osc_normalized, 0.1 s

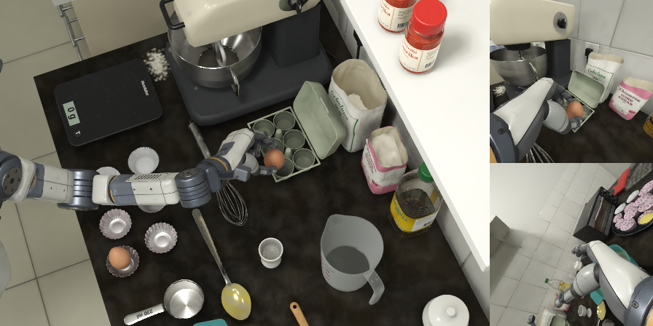R 414 15 1110, 38 92 14, 92 -36 -12, 96, tips 15 -12 123, 21 106 124, 4 106 125, -13 107 122, -28 104 102. L 429 512 938, 57 35 -74, 36 -92 -16, 20, tips 17 -22 124, 15 -68 126, 6 -45 63, -10 -43 56, -22 -42 51. Camera 717 -130 2433, -20 37 -91, 91 41 -4

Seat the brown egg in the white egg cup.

[0.000, 0.000, 0.000, 0.000, 0.000, 0.000, -1.00, 0.000, 0.000, 0.000, 0.000, 0.000, 0.000, 0.000, 0.000, 0.000, 0.000, 0.000, 0.000, 0.000, 0.000, 0.000, 0.044, -0.114, 0.006, -0.013, -0.011, -0.079, 0.89, 0.000, 0.000, 0.000, 0.000, 0.000, 0.000, 0.000, 0.000, 0.000, 0.000, 0.000, 0.000, 0.000, 0.000, 0.000]
